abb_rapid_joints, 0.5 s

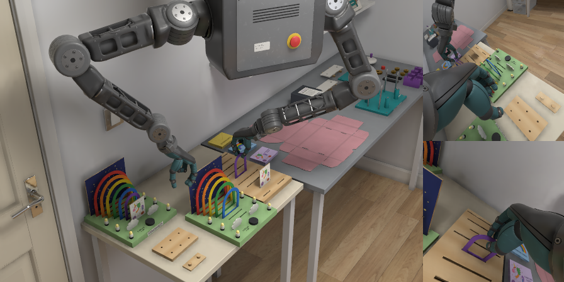R joints -14 31 -58 101 -39 -35 62, 241 -41 117, 12 7 -99, 87 48 14, 12, tips 15 33 124, 23 59 126, 7 61 125, -10 40 66. L joints -49 87 -45 133 -11 -21 21, -3 285 222, -13 21 -97, -20 95 24, 40, tips 15 -19 124, 24 -74 125, 6 -74 125, -10 -40 66. Torso joints 752. Base. Camera -1431 738 1244, 80 -32 -50, -38 -92 -3
T_ROB_R: MoveAbsJ [-13.9,31.0,-58.5,100.9,-38.8,-34.9,61.5], vmax, fine, tool0;
T_ROB_R: g_MoveTo 11.8;
T_ROB_R: Set_thumb [15.5,33.2,124.4];
T_ROB_R: Set_index [23.4,58.8,125.7];
T_ROB_R: Set_middle [6.7,61.2,125.0];
T_ROB_R: Set_ring [-9.7,40.3,65.7];
T_ROB_L: MoveAbsJ [-49.5,87.4,-44.5,132.9,-11.3,-21.2,21.2], vmax, fine, tool0;
T_ROB_L: g_MoveTo 39.8;
T_ROB_L: Set_thumb [15.4,-19.2,124.1];
T_ROB_L: Set_index [23.8,-73.8,124.9];
T_ROB_L: Set_middle [5.9,-74.3,125.1];
T_ROB_L: Set_ring [-10.1,-40.3,66.1];
Set_torso [752.5];
Set_base [0.0,0.0,0.0];

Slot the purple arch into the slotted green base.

T_ROB_R: MoveAbsJ [-13.9,30.8,-58.4,100.4,-39.1,-34.7,61.7], vmax, fine, tool0;
T_ROB_R: g_MoveTo 0.0;
T_ROB_R: Set_thumb [15.4,41.6,124.5];
T_ROB_R: Set_index [23.5,51.1,125.8];
T_ROB_R: Set_middle [6.7,51.8,125.1];
T_ROB_R: Set_ring [-9.5,39.8,66.1];
T_ROB_L: Set_thumb [15.3,-18.8,124.0];
T_ROB_L: Set_index [24.3,-74.3,124.9];
T_ROB_L: Set_middle [5.9,-74.9,125.2];
T_ROB_L: Set_ring [-10.1,-40.3,66.2];
